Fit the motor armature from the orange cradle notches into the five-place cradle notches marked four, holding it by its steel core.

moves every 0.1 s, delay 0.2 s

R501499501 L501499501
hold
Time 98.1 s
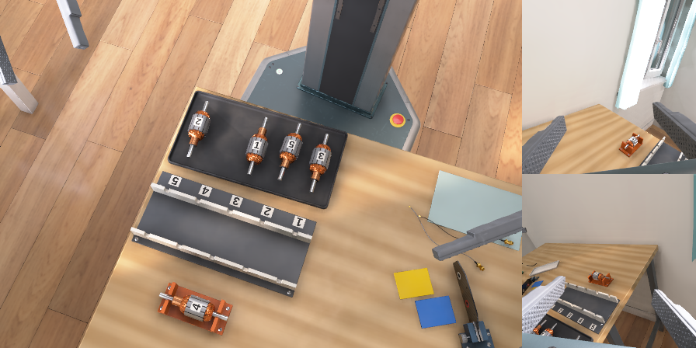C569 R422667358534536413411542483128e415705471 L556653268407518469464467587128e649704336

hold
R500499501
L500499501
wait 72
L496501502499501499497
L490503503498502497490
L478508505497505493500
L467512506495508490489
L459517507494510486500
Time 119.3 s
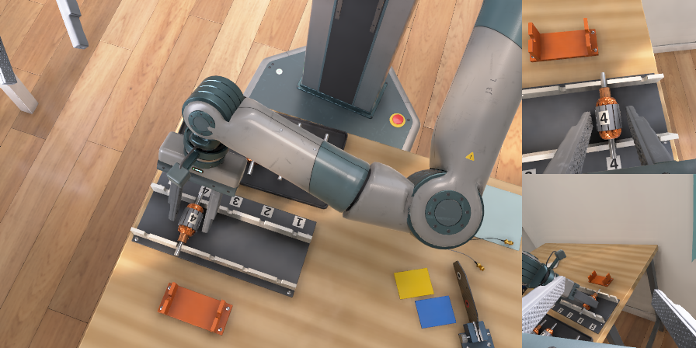C569 R422667358534536413411542483128e415705471 L470726315478591466406490533050e562675306

L504492504500500500514
L506482507e498489496
L507471510e497474490
L509459512e495458485
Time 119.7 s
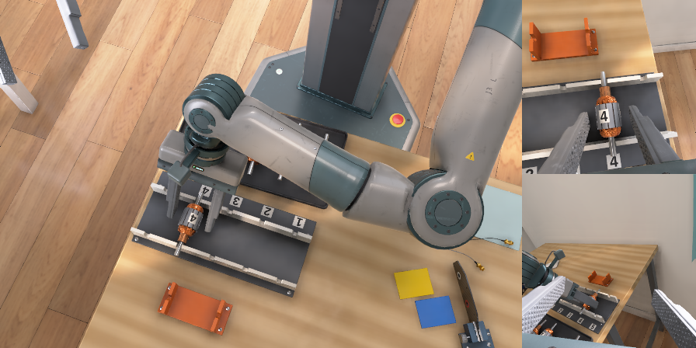C569 R422667358534536413411542483128e415705471 L470724316478591466406490533064e562675306

L510450514e493446483
L510446514e493439484
L510447513e492440488
L508453510e494445491
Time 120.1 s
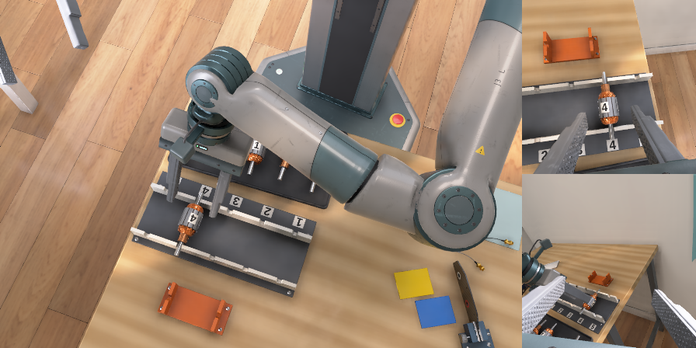C569 R422667358534536413411542483128e416705471 L472711320478591466406489533064e561664302

L506461508e497453493
L505471505e498465496
L504480504e497477499
hold
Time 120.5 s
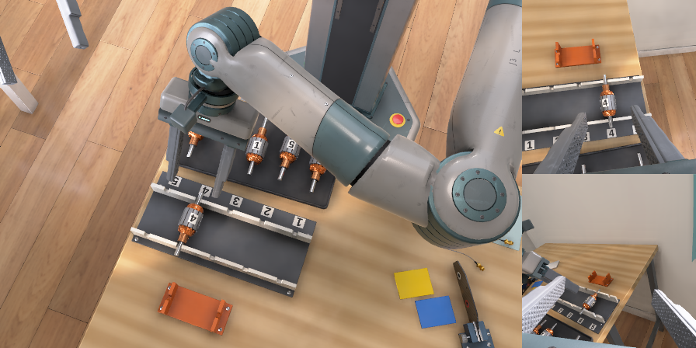C569 R422667358534536413411542483128e416705471 L474697323478591466406490533064e559646298

L502494501
hold
hold
hold
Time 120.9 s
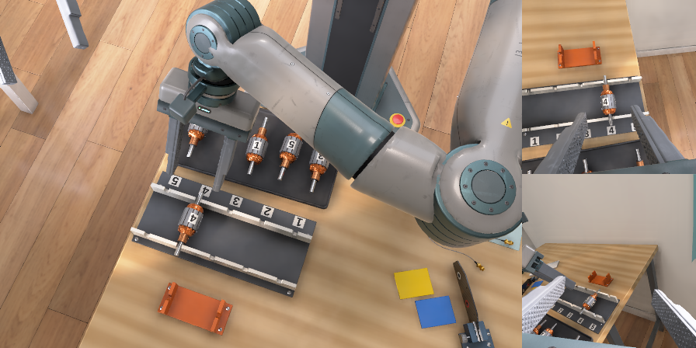C569 R422667358534536413411542483128e416705471 L475693324478591466406490533064e559640298

hold
hold
hold
hold
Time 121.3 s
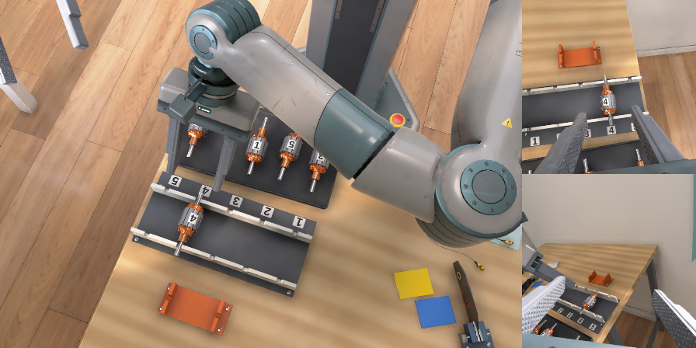C569 R422667358534536413411542483128e416705471 L475693324478591466406490533064e559640298

hold
hold
hold
L501499501
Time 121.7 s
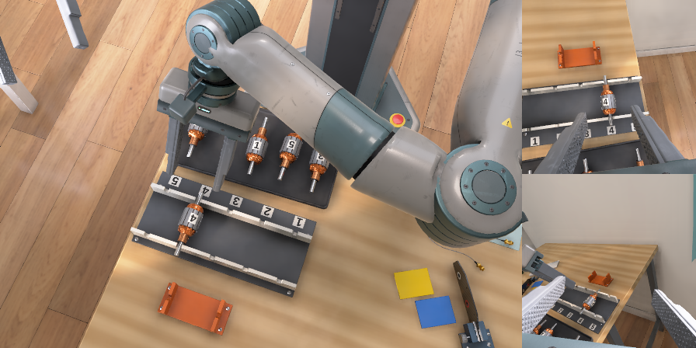C569 R422667358534536413411542483128e416705471 L475693324478591466406490533064e559640298

hold
hold
hold
hold
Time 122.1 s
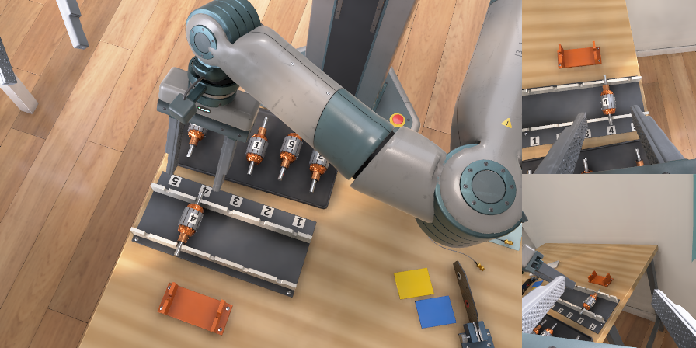C569 R422667358534536413411542483128e416705471 L475693324478591466406490533064e559640298

hold
hold
hold
hold
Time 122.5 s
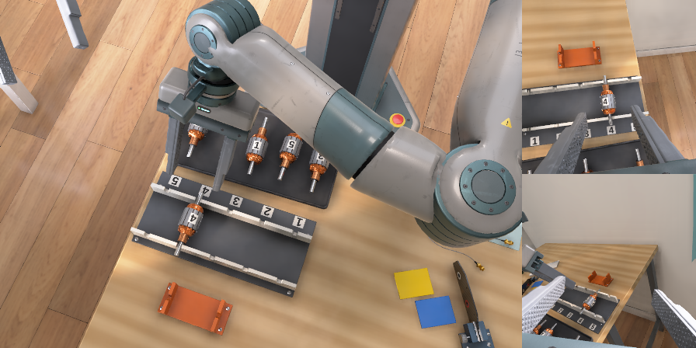C569 R422667358534536413411542483128e416705471 L475693324478591466406490533064e559640298

hold
hold
hold
hold
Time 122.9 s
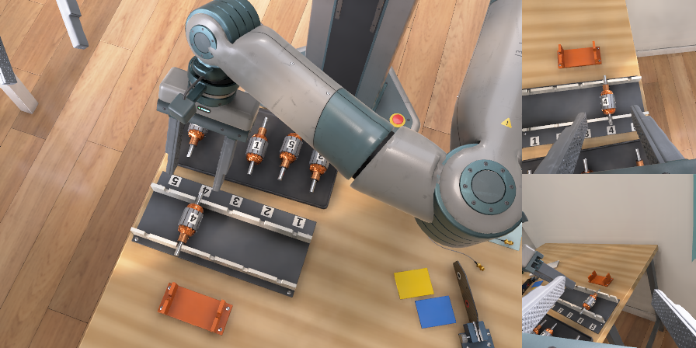C569 R422667358534536413411542483128e416705471 L475693324478591466406490533064e559640298

hold
hold
hold
hold
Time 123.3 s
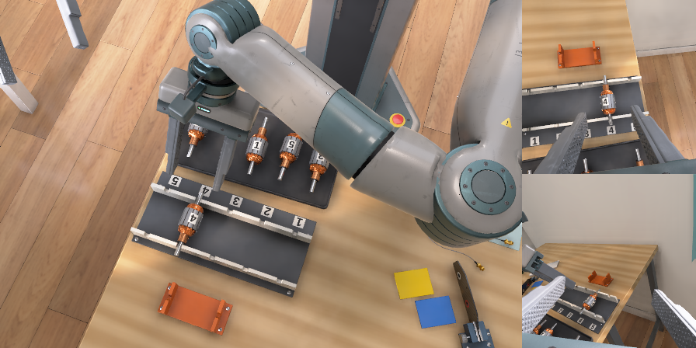C569 R422667358534536413411542483128e416705471 L475693324478591466406490533064e559640298

hold
hold
hold
hold
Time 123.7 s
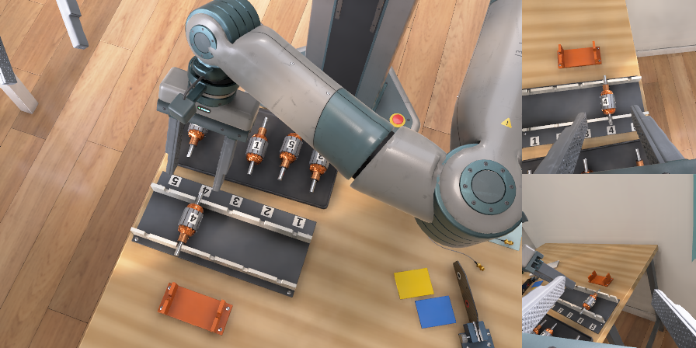C569 R422667358534536413411542483128e416705471 L475693324478591466406490533064e559640298

done
